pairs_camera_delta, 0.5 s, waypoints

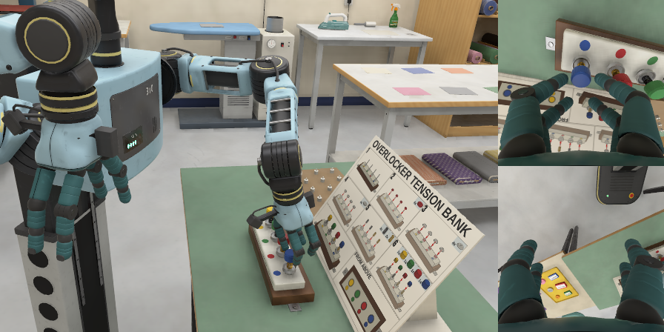R -205 62 565, -5 90 44, 28 -41 87, 112, tips 19 -66 131, 19 66 131, -19 66 131, -19 -66 131. L 103 172 940, 20 84 51, -38 -42 83, 33, tips 19 25 131, 19 -24 131, -19 -19 129, -19 19 129. Base. Camera 660, 5 -90 -44

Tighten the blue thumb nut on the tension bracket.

R: position x=+0 y=+0 z=+0 rotation rx=-0.1 ry=+0.0 rz=+0.0 | L: position x=+0 y=-13 z=-6 grip=+35 thumb thumb_x=-1 thumb_y=+17 thumb_z=+1 index index_x=+0 index_y=-18 index_z=+0 middle middle_x=+0 middle_y=-23 middle_z=+2 ring ring_x=+0 ring_y=+24 ring_z=+2 | base forward=+0 left=+0 turn_left=+0.0
